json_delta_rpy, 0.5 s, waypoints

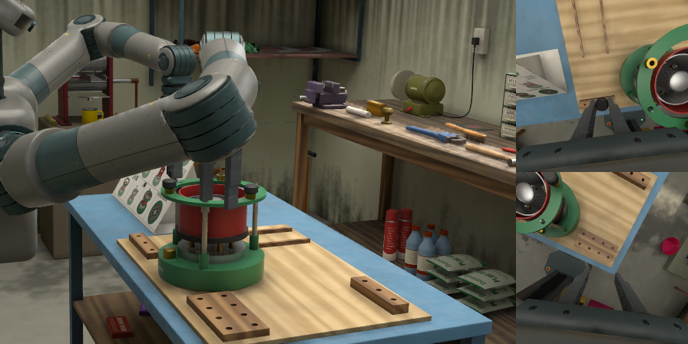R 414 -283 267, 0 0 -100, 30 -95 0, 60. L 490 197 205, 0 1 -100, 0 -100 -1, 28. Base. Camera -116 -1632 646, 40 89 -22, 92 -40 4

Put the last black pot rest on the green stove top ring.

{"right": {"position": {"x": 0.2, "y": -0.4, "z": -0.2}, "rotation": {"roll": 0.1, "pitch": 0.0, "yaw": 0.0}}, "left": {"position": {"x": 65.0, "y": -94.0, "z": 56.8}, "rotation": {"roll": -0.1, "pitch": -0.2, "yaw": 0.0}, "grip": 0.15}, "base": {"forward": 0.0, "left": -0.1, "turn_left": 0.0}}
